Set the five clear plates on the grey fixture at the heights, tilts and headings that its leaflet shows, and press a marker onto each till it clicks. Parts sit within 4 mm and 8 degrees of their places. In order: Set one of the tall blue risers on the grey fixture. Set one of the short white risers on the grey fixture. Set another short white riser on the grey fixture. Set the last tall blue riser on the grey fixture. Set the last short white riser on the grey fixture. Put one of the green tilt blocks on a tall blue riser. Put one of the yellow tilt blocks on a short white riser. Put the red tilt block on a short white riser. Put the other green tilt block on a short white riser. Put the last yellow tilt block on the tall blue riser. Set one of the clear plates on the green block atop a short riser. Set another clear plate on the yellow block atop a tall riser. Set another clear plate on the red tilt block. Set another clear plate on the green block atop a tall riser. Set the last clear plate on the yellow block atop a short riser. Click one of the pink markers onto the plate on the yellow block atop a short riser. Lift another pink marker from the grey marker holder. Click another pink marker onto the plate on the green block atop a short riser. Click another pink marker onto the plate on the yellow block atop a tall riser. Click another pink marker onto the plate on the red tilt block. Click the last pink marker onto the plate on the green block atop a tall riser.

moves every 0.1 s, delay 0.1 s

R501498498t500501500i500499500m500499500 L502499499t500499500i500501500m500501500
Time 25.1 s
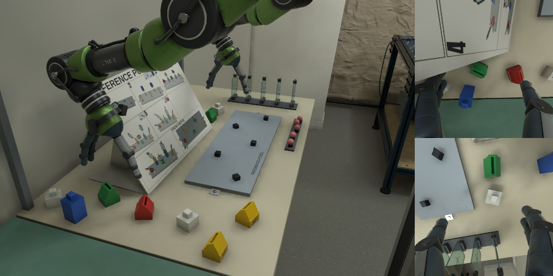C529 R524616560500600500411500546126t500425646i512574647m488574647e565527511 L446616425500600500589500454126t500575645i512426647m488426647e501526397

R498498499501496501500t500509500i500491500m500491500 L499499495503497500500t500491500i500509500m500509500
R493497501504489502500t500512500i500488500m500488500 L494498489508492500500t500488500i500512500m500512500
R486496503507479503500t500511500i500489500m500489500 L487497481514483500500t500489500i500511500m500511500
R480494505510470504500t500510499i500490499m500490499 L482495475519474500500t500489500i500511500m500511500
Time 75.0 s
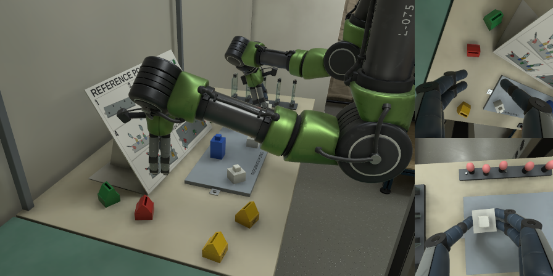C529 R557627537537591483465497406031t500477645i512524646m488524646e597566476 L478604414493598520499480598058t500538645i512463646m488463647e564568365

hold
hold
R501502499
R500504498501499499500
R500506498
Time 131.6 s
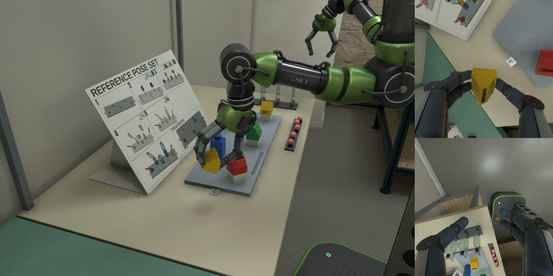C529 R623596608498599490587497450054t500464645i512535646m488535646e658568525 L506613427449584481582554518035t500526645i512474646m488474646e605567433

L502491530488541499500
L502491531488541498500
L503491532488541497500
L504493533488541496500
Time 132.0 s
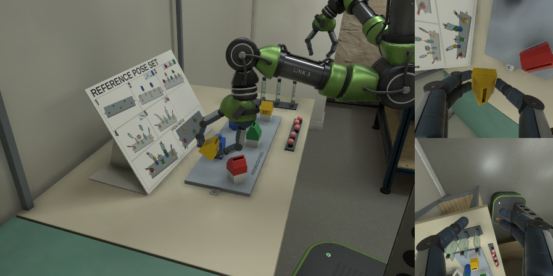C529 R623596608498599490587497450054t500464645i512535646m488535646e658568525 L506610438443582495579553470035t500526645i512474646m488474646e607567431

L505494533488540495500
L505495533487540494500
L505496533487540494500
L505498534487540493500
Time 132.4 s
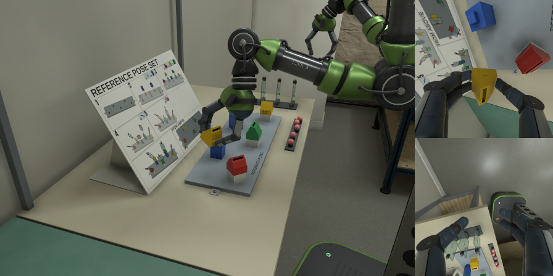C529 R623596608498599490587497450054t500464645i512535646m488535646e658568525 L508608451450586510554540426035t500526645i512474646m488474646e605567429

L506499534487540493500
L506501532486540493500
L506503531486540493500
L506507529486539493500
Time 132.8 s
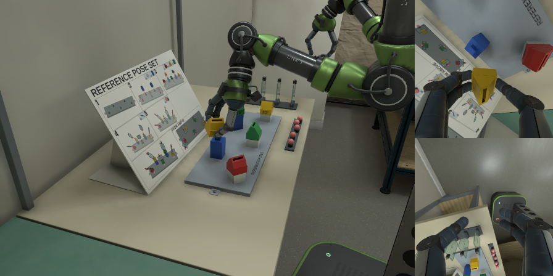C529 R623596608498599490587497450054t500464645i512535646m488535646e658568525 L509608462462591516521525406035t500526645i512474646m488474646e602568429

L505511525486537493500
L504512520488533493500
L503512514490526494500
L502510508493518496500
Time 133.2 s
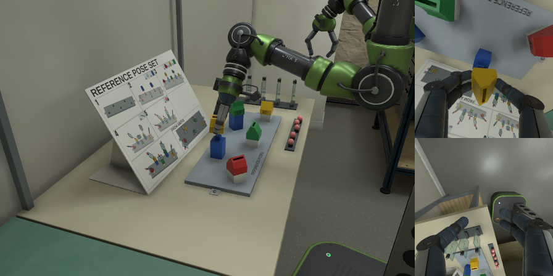C529 R623596608498599490587497450054t500464645i512535646m488535646e658568525 L511611471477596514480509402035t500526645i512474646m488474646e598568431

hold
L501502501499504500500
hold
hold
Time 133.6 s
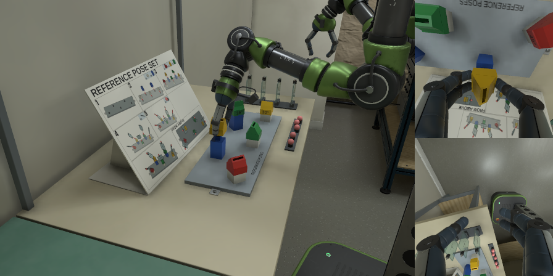C529 R623596608498599490587497450054t500464645i512535646m488535646e658568525 L512614473482598511465504406035t500526645i512474646m488474646e597568431

L501499499
L501499499500500500500
hold
L500500500499500500500
L500502500498500501500
L500504500
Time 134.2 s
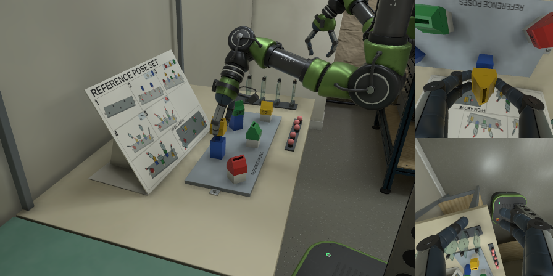C529 R623596608498599490587497450054t500464645i512535646m488535646e658568525 L512614473482598511464504407035t500526645i512474646m488474646e597568431

L501505500498501501500
L501506499
L501506499
L501507499
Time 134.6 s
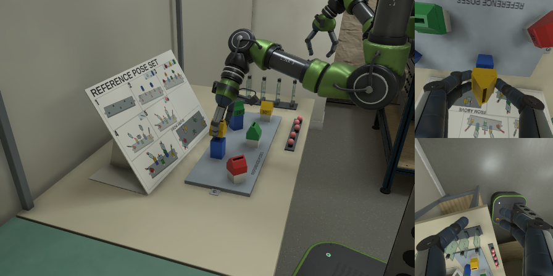C529 R623596608498599490587497450054t500464645i512535646m488535646e658568525 L512616473481598509464501407035t500526645i512474646m488474646e597568431

L501509500
L501509500
L501508500
L500505499
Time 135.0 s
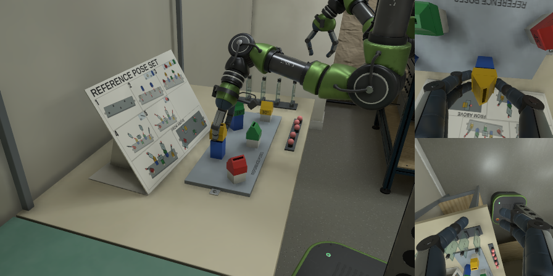C529 R623596608498599490587497450054t500464645i512535646m488535646e658568525 L512619473481598508464501407035t500526645i512474646m488474646e597568431

hold
L501501499
hold
hold
Lt500492498i500507498m500507498
